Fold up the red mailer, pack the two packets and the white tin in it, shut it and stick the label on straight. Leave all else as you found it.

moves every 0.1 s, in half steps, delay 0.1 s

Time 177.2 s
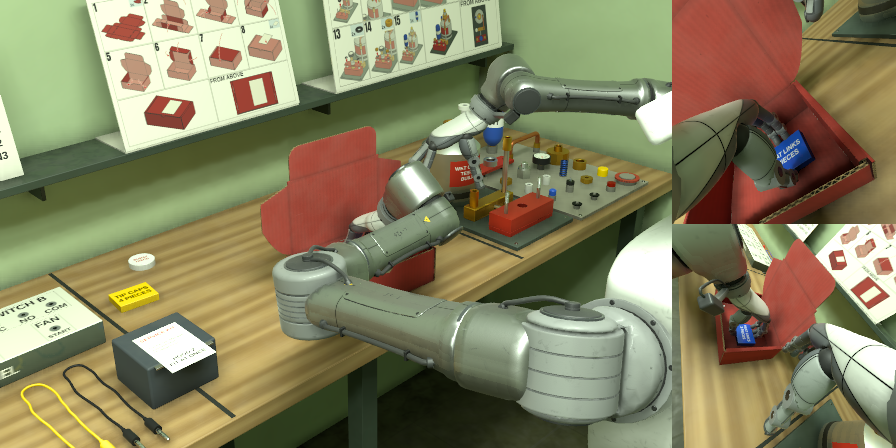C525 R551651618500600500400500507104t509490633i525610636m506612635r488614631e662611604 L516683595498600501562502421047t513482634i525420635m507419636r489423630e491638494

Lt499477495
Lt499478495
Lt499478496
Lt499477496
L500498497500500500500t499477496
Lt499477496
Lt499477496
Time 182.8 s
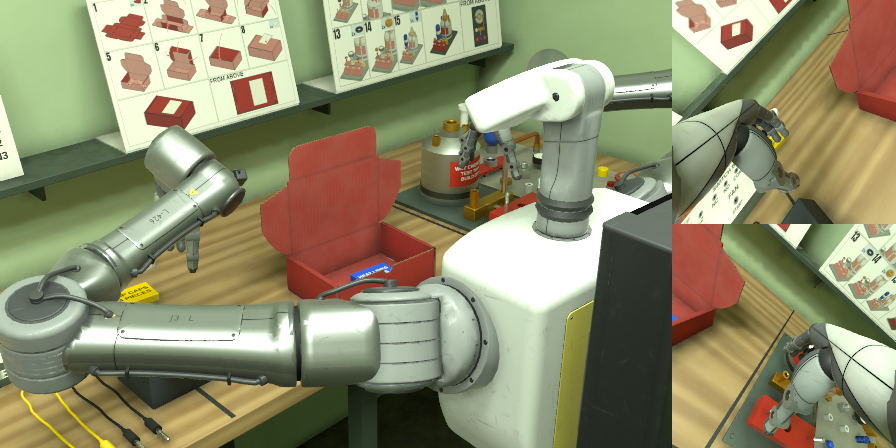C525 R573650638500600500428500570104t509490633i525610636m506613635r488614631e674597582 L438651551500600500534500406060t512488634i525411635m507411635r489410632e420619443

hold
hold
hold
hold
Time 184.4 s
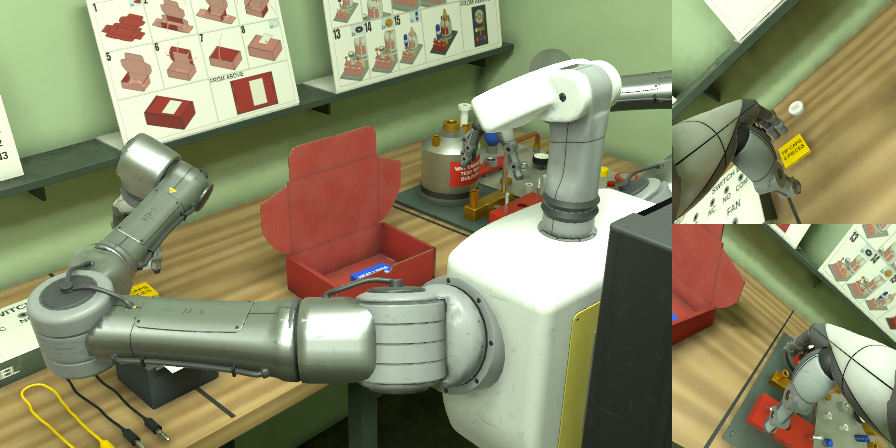C525 R574650638500600500428500570104t509490633i525610636m506613635r488614631e674597582 L414662571501600499556499417076t511495634i525404635m507403635r489403632e422629463

L464556540
L479538522
L493514505
hold
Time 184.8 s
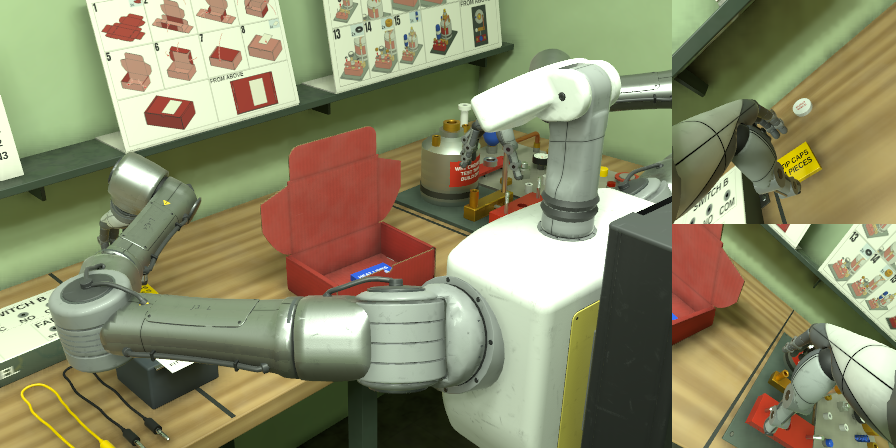C525 R574650638500600500428500570104t509490633i525610636m506613635r488614631e674597582 L405673580500600499560499420076t511495634i525403635m507403635r489403632e424633471

hold
L497530495500498500500
L492560491500496500500
L494562492
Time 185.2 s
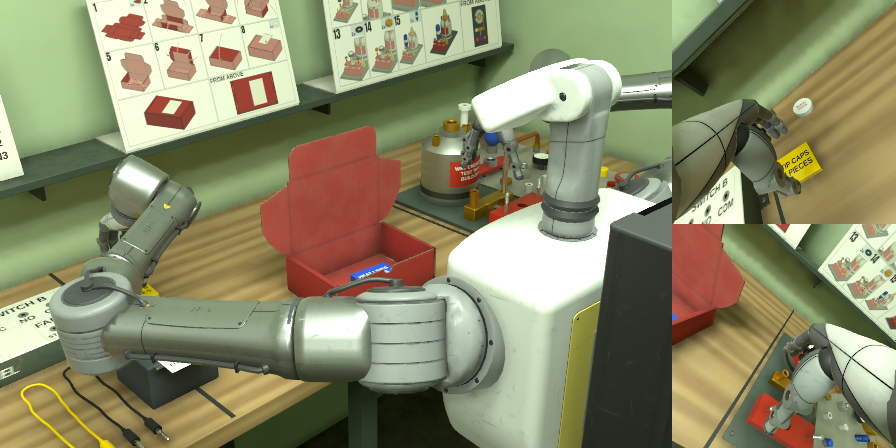C525 R574650638500600500428500570104t509490633i525610636m506613635r488614631e674597582 L405675580500600500560500420076t511495634i525403635m507403635r489403632e424635471

L498544496
L501522498
hold
hold
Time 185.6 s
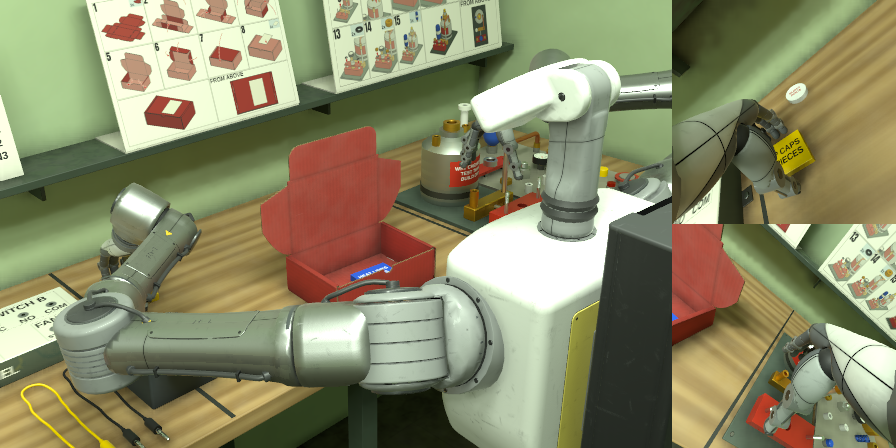C525 R574650638500600500428500570104t509490633i525610636m506613635r488614631e674597582 L404685580500600500561500421076t511495634i525403635m507403635r489403632e425640470

Li500503500m500502500r500501500
Lt501496500i500506500m500505500r500505500
Lt501493500i500509500m500509500r500508500
Lt502490500i500510500m500511500r500510500
Lt502490500i500506500m500511500r500510500
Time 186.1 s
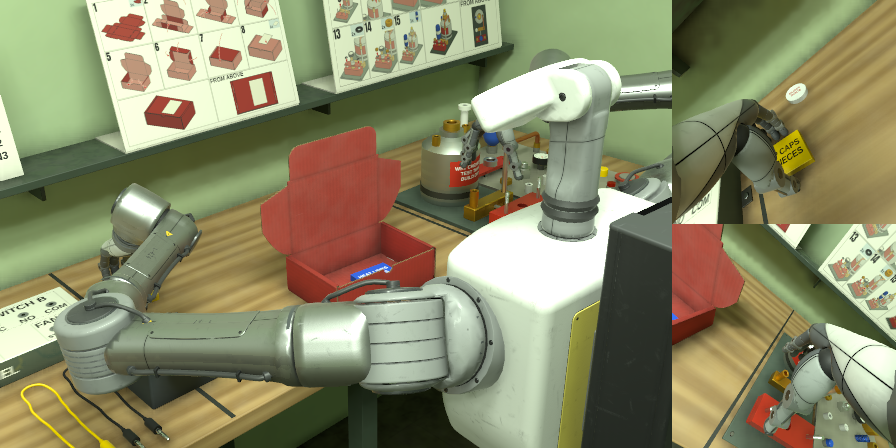C525 R574650638500600500428500570104t509490633i525610636m506613635r488614631e674597582 L404685580500600500561500421067t512491634i525410635m507407635r489408632e425640470

Lt502491500i500505500m500505500r500505500
Lt500502500i500505500m500505500r500505500
Lt500495499m500502499r500501499
Lt501485498i499507499m500504499r500502499
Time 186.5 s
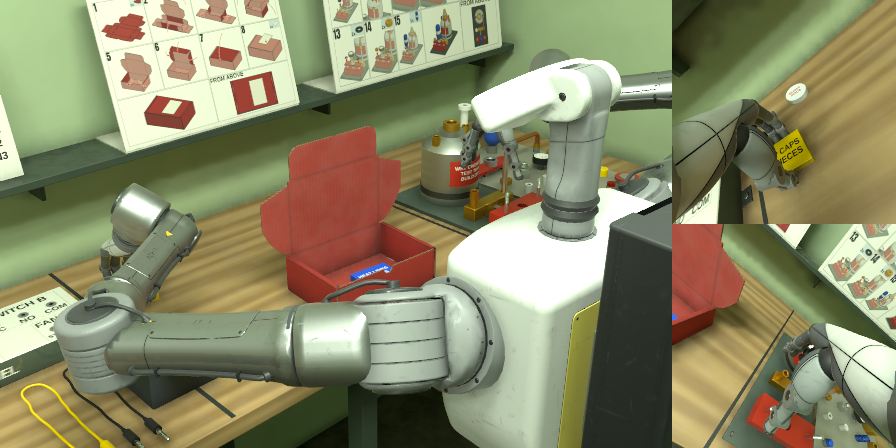C525 R574650638500600500428500570104t509490633i525610636m506613635r488614631e674597582 L404685580500600500561500421053t513485634i525416635m507416635r489416632e425640470

Lt502476496i499509499m500504499r500502500
Lt501478496i499509498
Lt502477496i499513498m499508499r500503500
Lt501478496r500504499
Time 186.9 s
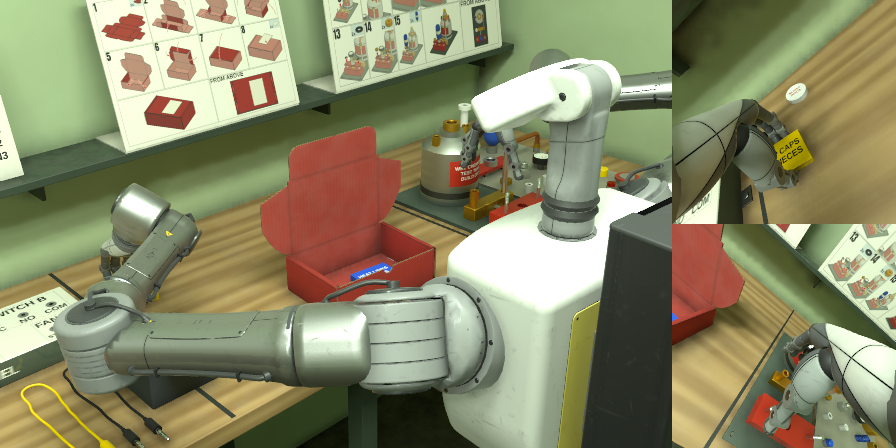C525 R574650638500600500428500570104t509490633i525610636m506613635r488614631e674597582 L404685580500600500561500421050t513483634i525417635m507417635r489416632e425640470

Lt501478496
Lt501478496
Lt501478496m500507498
Lt501478496
Lt501478496
Lt501478496
Lt501478496
Lt501478496
Lt501478496
Lt501478496
Lt501478496
Lt501478496
L501494496t501478496
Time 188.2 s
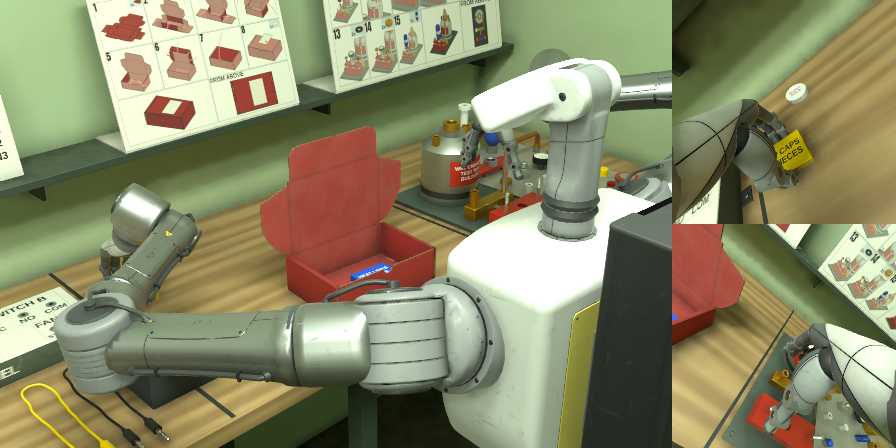C525 R574650638500600500428500570104t509490633i525610636m506613635r488614631e674597582 L404685580500600500561500421049t513483634i525418635m506417635r489417631e425640470

L505468491t501478496
L511438483t500478496
L522420471t500478496
L533418460t500478496e489458470
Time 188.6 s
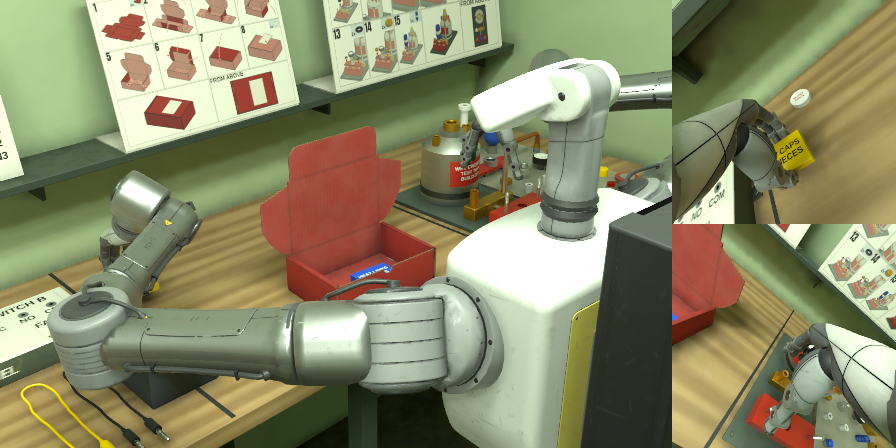C525 R574650638500600500428500570104t509490633i525610636m506613635r488614631e674597582 L406677577500600500561500421049t513483634i525418635m506418635r489417631e424637468

L550428456t500478496e490462468
L566442456t500477496e492468472
L583462457t500477496
L596476457t500478496
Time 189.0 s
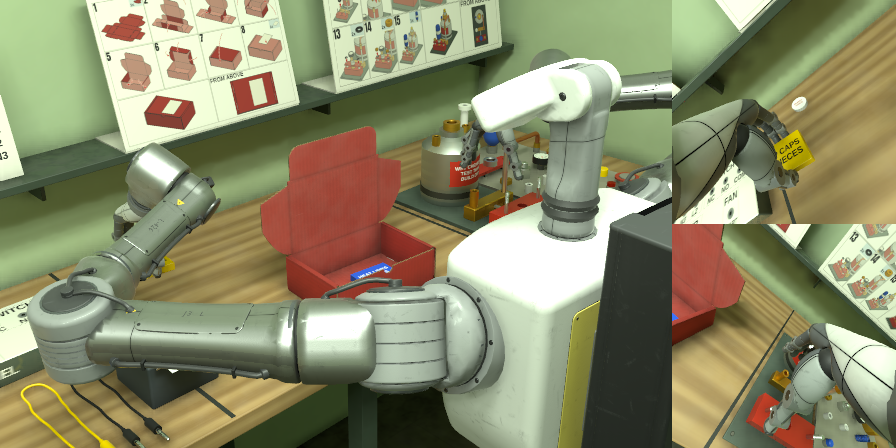C525 R574650638500600500428500570104t509490633i525610636m506613635r488614631e674597582 L418663568499600501562501421049t513483634i525418635m506418635r489417631e422629461

L603482458t500477496
L601486460t500477496
L603486461t500477496
L603488461t500477496e501492511
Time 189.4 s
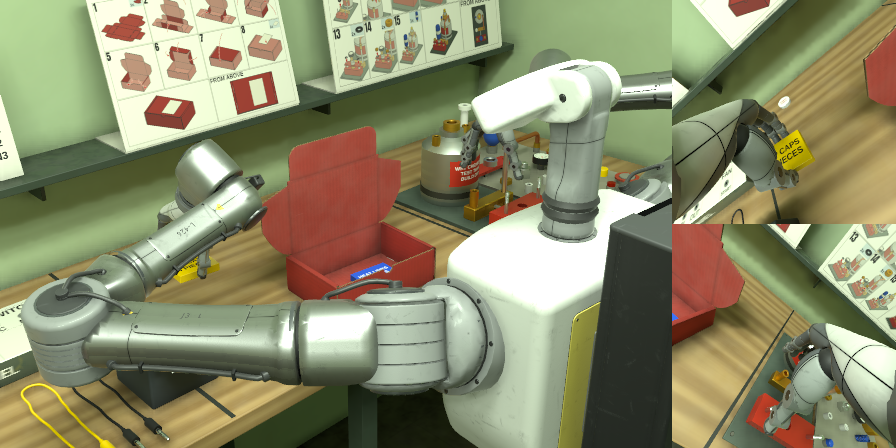C525 R574650638500600500428500570104t509490633i525610636m506613635r488614631e674597582 L439660559499600501562501421049t513483634i525418635m506418635r489417631e421628457

L602488468t500477496e504490529
L600490477t500477496e507494542
L598494498t500477496r500502500
L595496520498500499500t500477496
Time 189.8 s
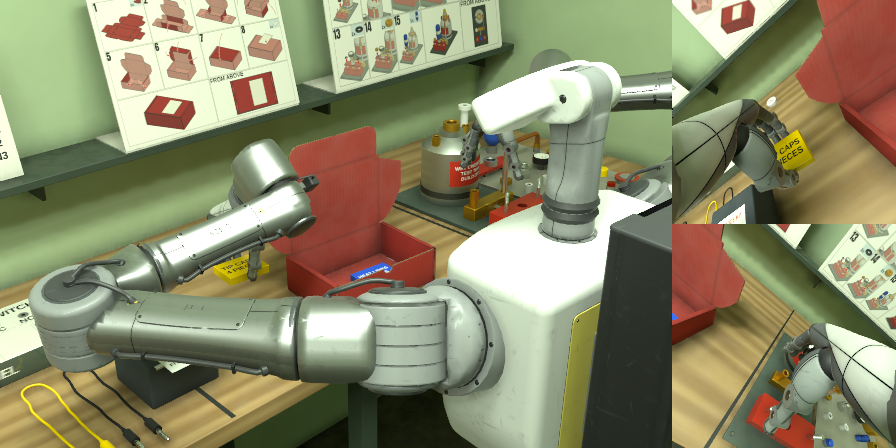C525 R574650638500600500428500570104t509490633i525610636m506613635r488614631e674597582 L461658554499600501562501421049t513483634i525418635m506418635r489417631e422627463

L593498541t500477496e530500601
L589500556t500477496r500503500e538474605
L588502563t499477496e545464602
L588502563t499477496e547454594
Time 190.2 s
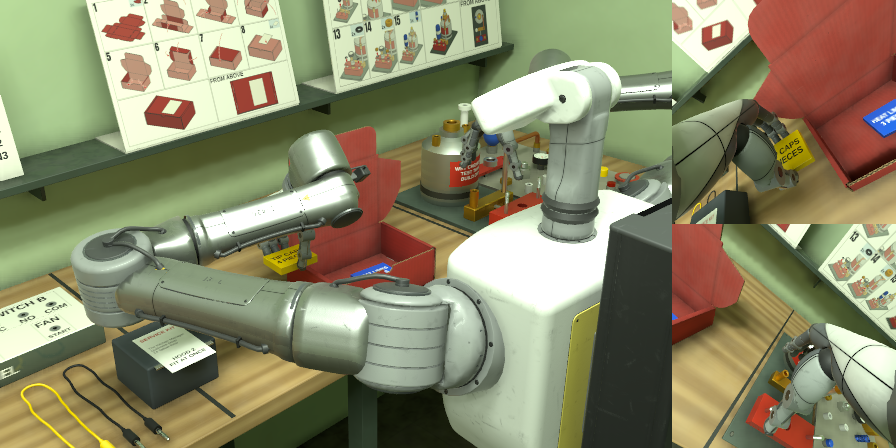C525 R574650638500600500428500570104t509490633i525610636m506613635r488614631e674597582 L481658564499600500562500421049t513483634i525418635m506418635r489417632e428625483

L586502562t499477496e556466592
L585500563t499477496e563464587
L585502563t499477496e564466579
L584502562t499477496e569478576
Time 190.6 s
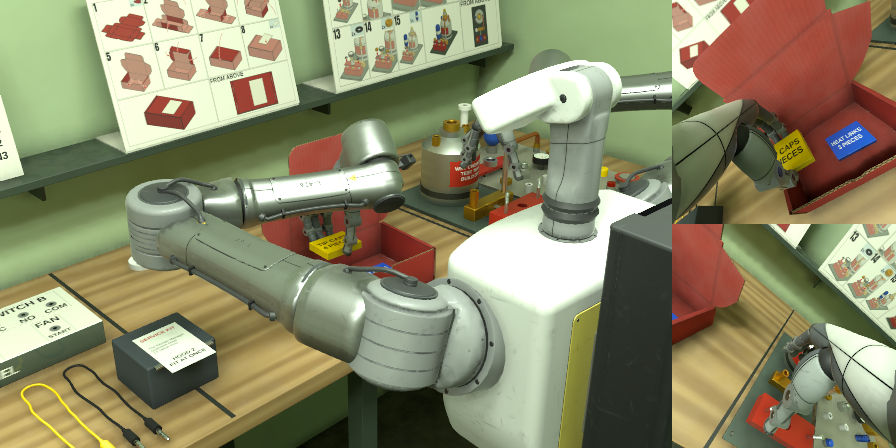C525 R574650638500600500428500570104t509490633i525610636m506613635r488614631e674597582 L500659578499600499562500421049t513483634i525418635m506418635r489417632e441616504

L581508560t499477496e567500569
L569518555t499477496m500507499e566514561
L541540542t499477496e543530539
L509562526t499477496e516538516
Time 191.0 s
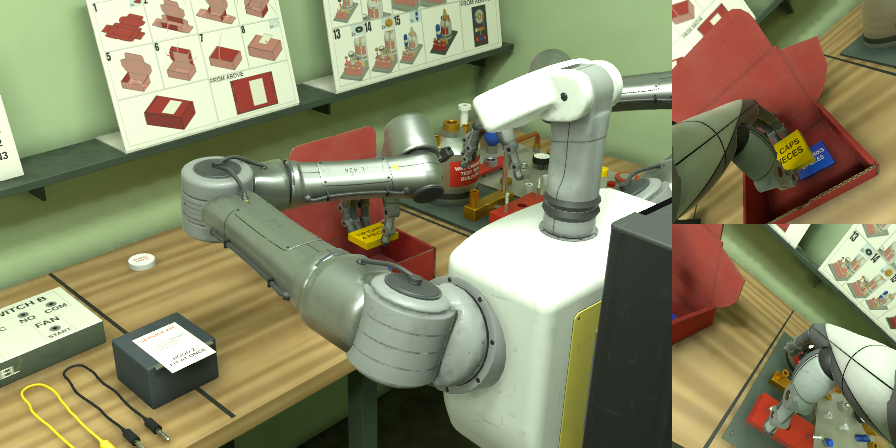C525 R574650638500600500428500570104t509490633i525610636m506613635r488614631e674597582 L516662591499600499562500421049t513483634i525418635m507418635r489417632e456613519

L494572513t499477496
L492572506t499477496
L496558502t499477496
L498538499t499477496
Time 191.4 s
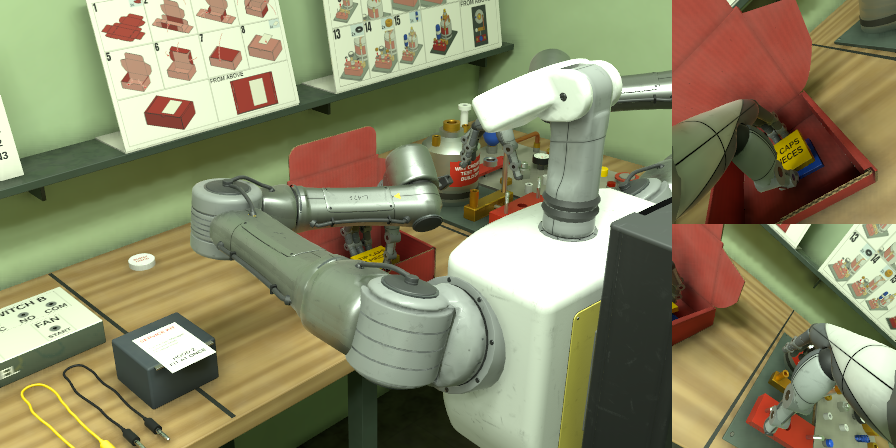C525 R574650638500600500428500570104t509490633i525610636m506613635r488614631e674597582 L515677594499600499562500421049t513483634i525418635m507418636r489417632e458622522

L500518497t499477496
L500504497501500498500t499477496
Lt499477496
Lt499477496
